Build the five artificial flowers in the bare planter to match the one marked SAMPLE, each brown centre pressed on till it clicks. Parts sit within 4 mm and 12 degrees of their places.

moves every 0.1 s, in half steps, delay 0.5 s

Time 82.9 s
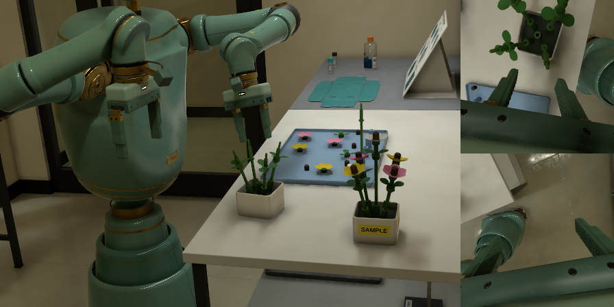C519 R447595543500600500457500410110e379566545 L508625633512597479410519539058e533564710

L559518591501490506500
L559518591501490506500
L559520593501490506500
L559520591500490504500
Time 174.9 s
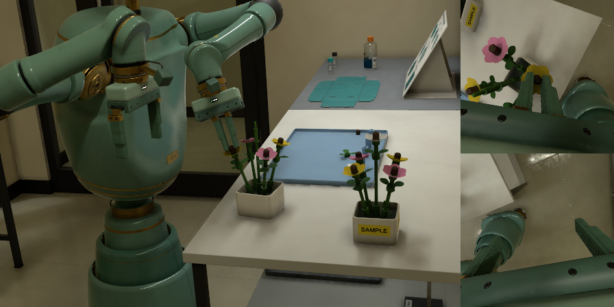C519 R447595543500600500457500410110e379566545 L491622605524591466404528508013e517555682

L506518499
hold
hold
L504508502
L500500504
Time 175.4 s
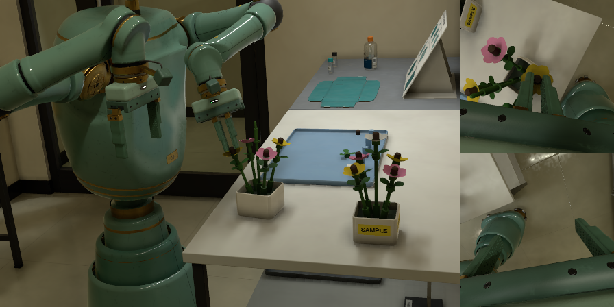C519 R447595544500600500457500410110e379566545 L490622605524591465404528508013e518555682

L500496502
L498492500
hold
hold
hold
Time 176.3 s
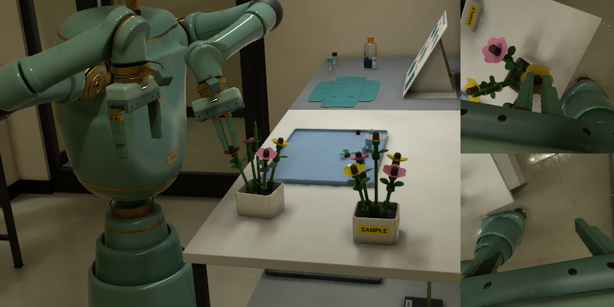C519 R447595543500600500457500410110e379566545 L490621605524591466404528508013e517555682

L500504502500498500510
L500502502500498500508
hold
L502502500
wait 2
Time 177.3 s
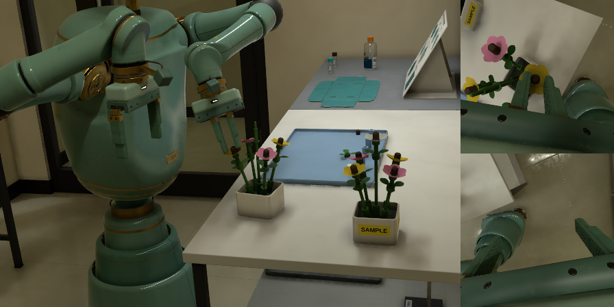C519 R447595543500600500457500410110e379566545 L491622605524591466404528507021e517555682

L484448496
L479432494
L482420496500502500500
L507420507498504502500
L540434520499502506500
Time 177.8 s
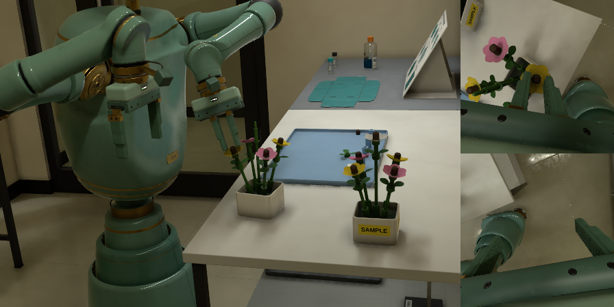C519 R447595543500600500457500410110e379566545 L490619605524591466404528507021e516552681

L571472531497502508500e550518564
L590508538495504507500
L596532539495506507500
L594540539497504508500
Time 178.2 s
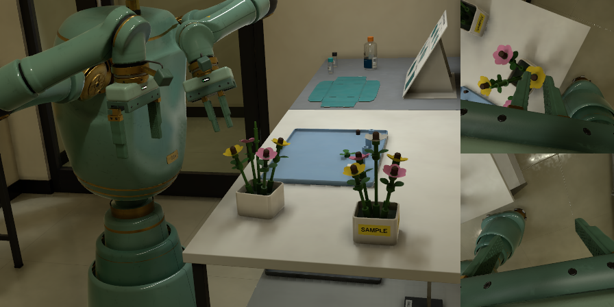C519 R447595543500600500457500410110e379566545 L486607604524591466404528508021e514545682

L588546538497504508500
L588548538495504509500
L588552538495506509500
L588554536495506509500
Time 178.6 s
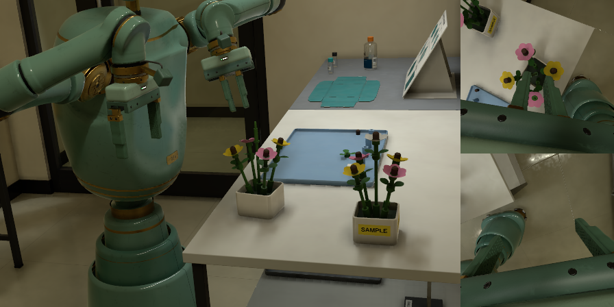C519 R447595543500600500457500410110e379567545 L499600610519591463403524509021e523547694

L586556534495504509500
L584558534495504509500
L584558534495504509500
L584560534495504509500
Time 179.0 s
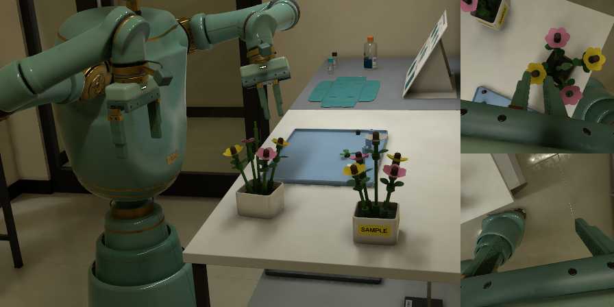C519 R447595543500600500457500410110e379566545 L519609618511591460402518512021e532561710

L582564534495504509500
L579566533495504509500
L577568531497504506500
L573566529496504504500
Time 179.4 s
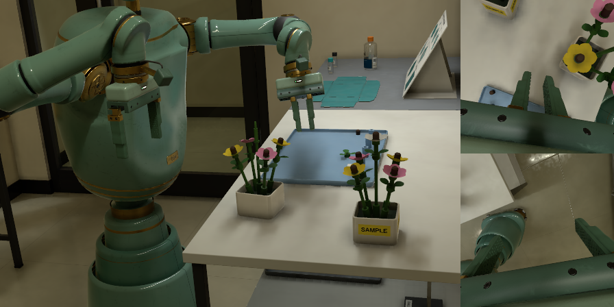C519 R447595543500600500457500410110e379566545 L540623626502590456402510516021e535577724

L563562524496504504500
L548556520498502504500
L531548513498500502500
L519536506
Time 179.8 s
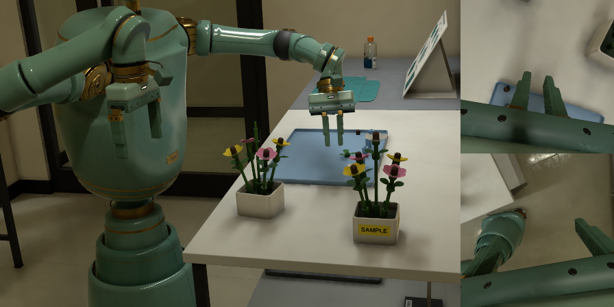C519 R447595543500600500457500410110e379566545 L555636633495588453402504519021e534586727

L508520501
L502506498
L500502500500500500500
hold
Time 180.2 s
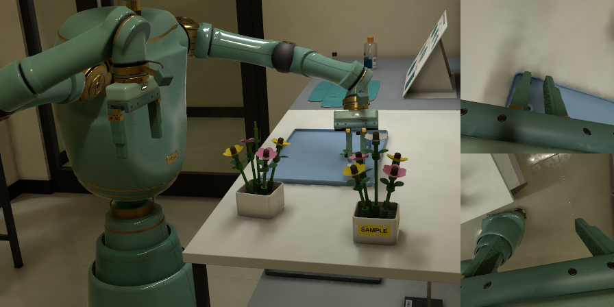C519 R447595543500600500457500410110e379566545 L568649638489587452402500522021e532594723

hold
L498498500
hold
L498506500
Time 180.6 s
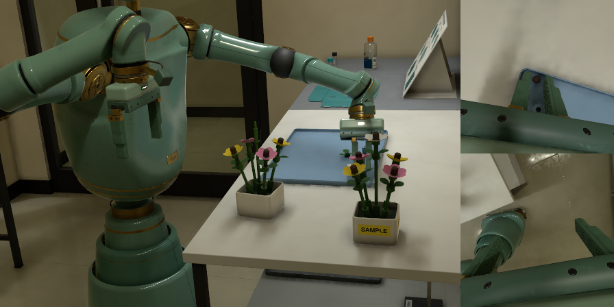C519 R447595543500600500457500410110e379566545 L571655639489587451402500522021e531597721

L496516500
L496528500
L500530500
L500520500
L498508500
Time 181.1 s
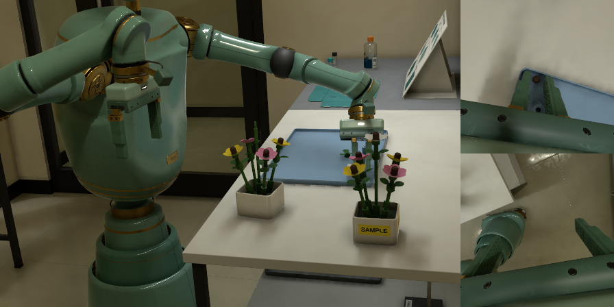C519 R447595543500600500457500410110e379566545 L571655639489586451402500522021e531597721

L500502500
hold
hold
L498498502500500500480
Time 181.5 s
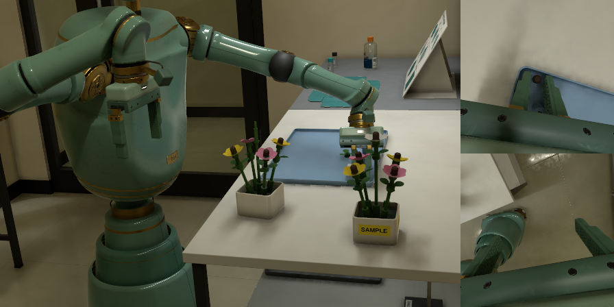C519 R447595543500600500457500410110e379566545 L571661639489586451402500522021e530600720

hold
hold
L500500500
hold
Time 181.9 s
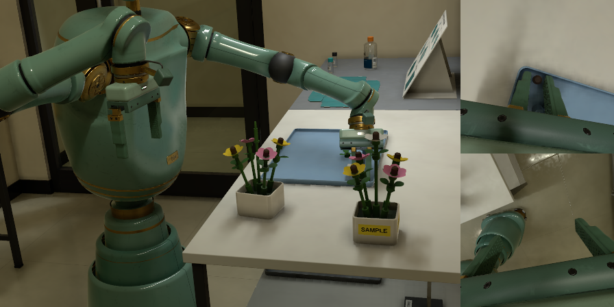C519 R447595543500600500457500410110e379566545 L571661639489586451402500522021e530600719

hold
L498488500
L498474500
L490460499498502500500
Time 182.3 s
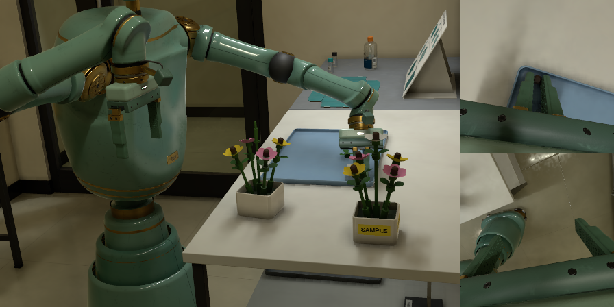C519 R447595543500600500457500410110e379566545 L570661639489586451402500522012e530600720

L478452498496502498500e509476529
L459442496496502498500
L441434494494502499500
L423432491492504497500
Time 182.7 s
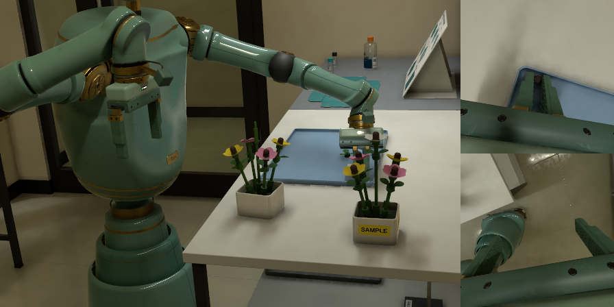C519 R447595543500600500457500410110e379566545 L570660639489587451402500522012e530600720

L415430490490506497500
L407432489488506497500
L406434487488506497500
L404438487488506497500
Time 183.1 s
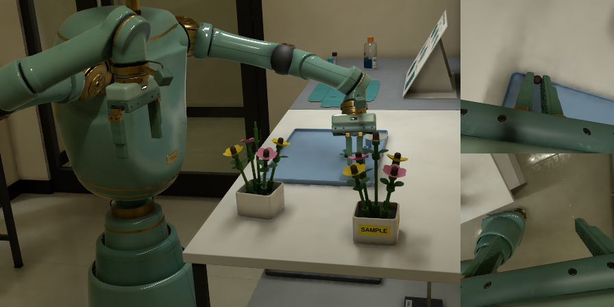C519 R447595543500600500457500410110e379566545 L563647638490585448403502523012e532594729

L402442485488506497500
L400444483488506497500
L398446484488506497500
L398450484488506497500
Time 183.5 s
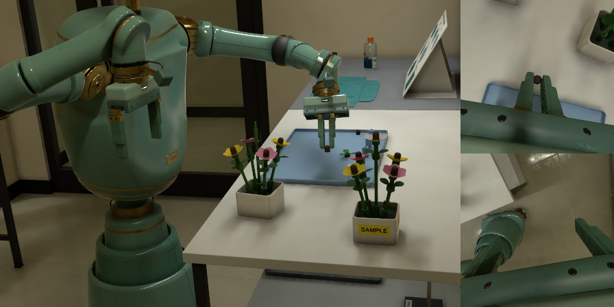C519 R447595543500600500457500410110e379566545 L547635636491582443403507525012e533590736

L398456484490506497500
L408470483492504499500
L422484481494504499500
L444500483
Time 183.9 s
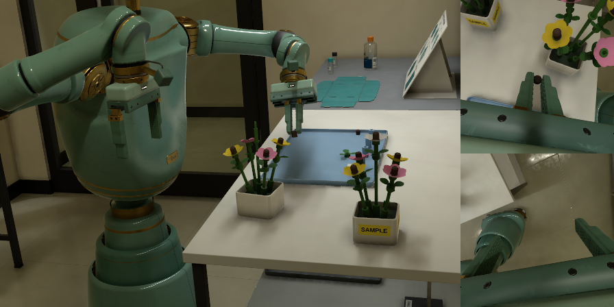C519 R447595543500600500457500410110e379566545 L526623633492577436405512527012e533587740

L469514487496502500500
L487514491
L496506496
hold
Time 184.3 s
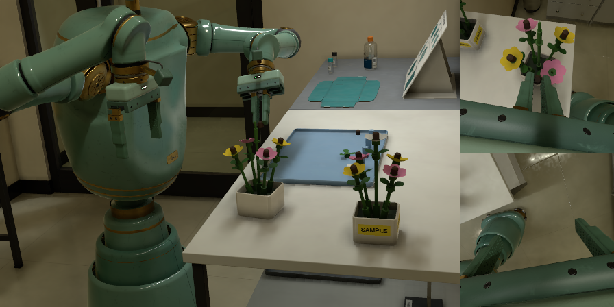C519 R447595543500600500457500410110e379566545 L504614628491572431406517530012e534585733

hold
L498510498502498496500
L495520494501498494500
L497518494
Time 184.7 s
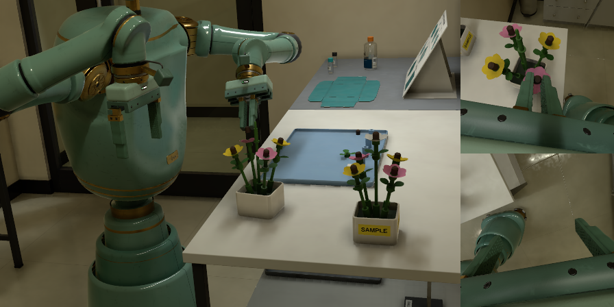C519 R447595543500600500457500410110e379566545 L500617626490571430406517530012e534587731

L500512496
L500510498
L500510498
hold
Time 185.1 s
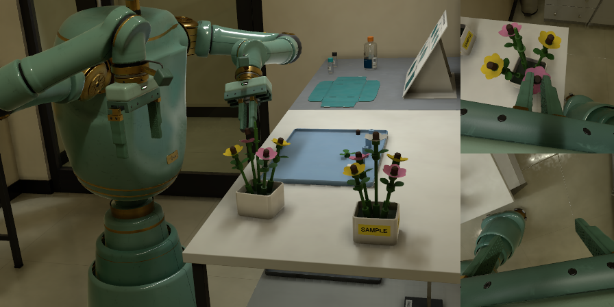C519 R447595544500600500457500410110e379566545 L500618626492571430406518530012e534588730

hold
hold
L502504498
L502510496
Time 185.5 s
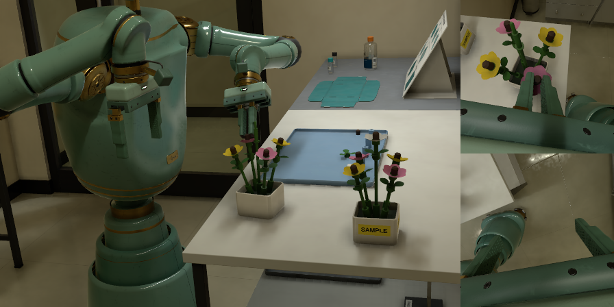C519 R447595543500600500457500410110e379566545 L500621625493571430406519529012e533590729

L499514494
L501516494
L501516494
hold
L502508500
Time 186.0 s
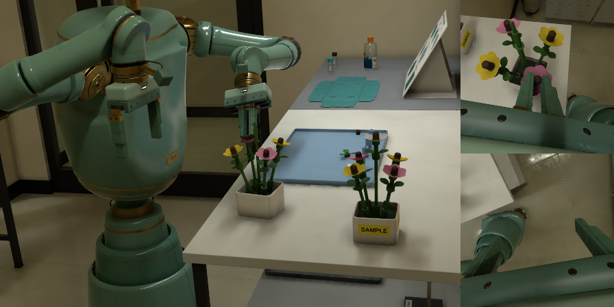C519 R447595544500600500457500410110e379566545 L500622625493571430406520529012e533590729

L502502504
L500496504
L498492504
hold
hold
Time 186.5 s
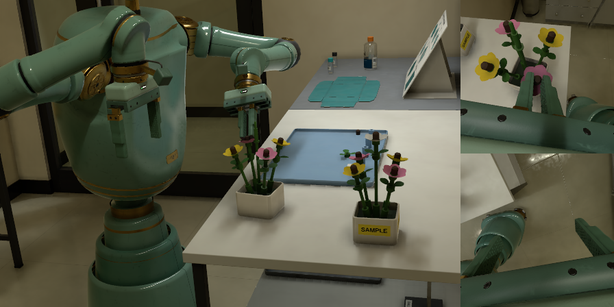C519 R447595544500600500457500410110e379566545 L500622624493570429406520529012e533591728

hold
L500502500
L502504500
L500506500
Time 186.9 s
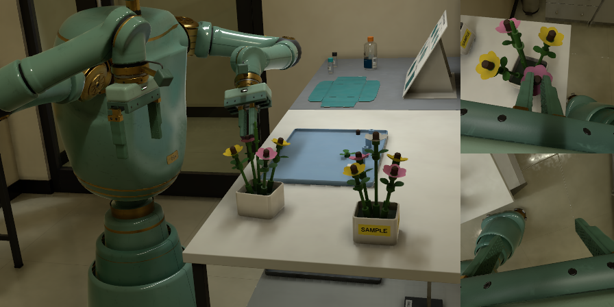C519 R447595543500600500457500410110e379566545 L500621625493571430406519529012e533590729

L500504500500500500510
L500502500500500500508
L500500500
hold
hold
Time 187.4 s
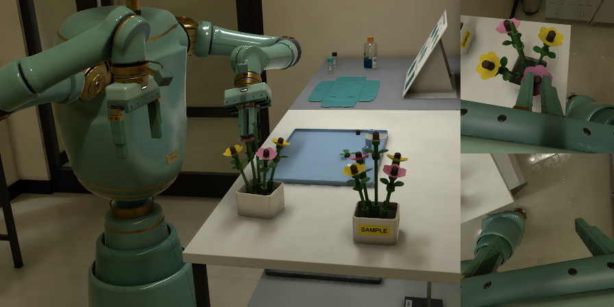C519 R447595543500600500457500410110e379566545 L500622625493571430406519530012e533590729

hold
L498490504
L499480508500498500500
L508474519502494500500
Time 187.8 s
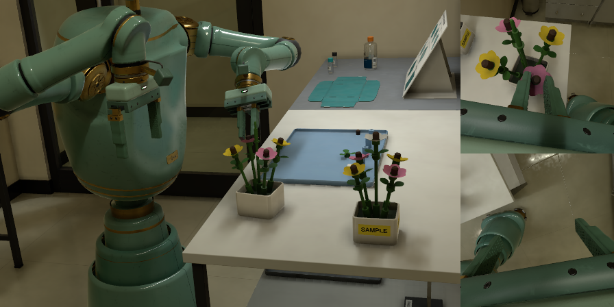C519 R447595543500600500457500410110e379566545 L500622625493571430406519529020e533591729

L521476532504488500500
L539486549506480501500
L554500559508474503538
L564510562510470503500
L566516562510468503500
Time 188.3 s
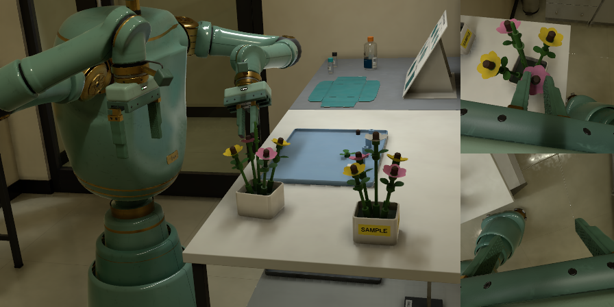C519 R447595543500600500457500410110e379566545 L500619626493571430406519529020e534588730

L564522560510466503500
L562524558511464505500
L557524555511464505500
L557524555511464505500
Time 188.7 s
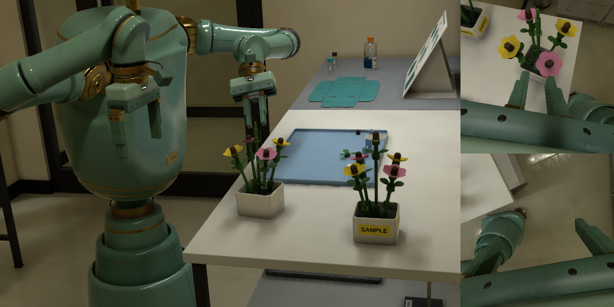C519 R447595543500600500457500410110e379566545 L509617637503575433402517514056e533584742

L555524551509466507500
L553524551509466507500
L551526551509464507500
L551526549507464507500
